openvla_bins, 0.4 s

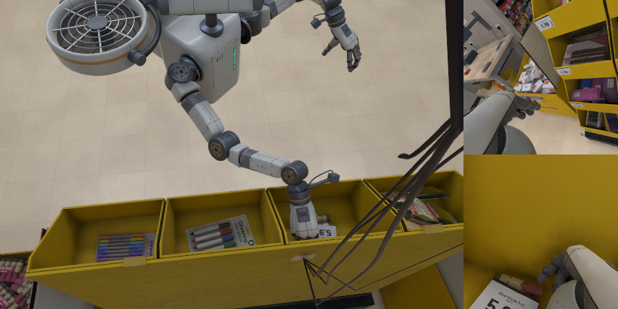R 246 249 1024, 31 62 72, -2 76 -65, 28, tips 14 15 125, 15 73 126, 7 43 74, -10 40 66, -22 39 59. L 394 -349 1275, -1 51 86, -75 -57 33, 96, tips 15 12 123, 21 -106 124, 4 -106 125, -13 -107 122, -28 -104 102. Camera 1323, 1 -51 -86

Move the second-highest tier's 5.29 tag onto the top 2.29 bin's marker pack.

128 127 126 128 128 128 61 128 130 128 128 128 128 128 128 128 128 128 128 128 128 128 128 128 128 128 128 128 255 128 128 128 128 128 128 128 128 128 128 128 128 128 128 128
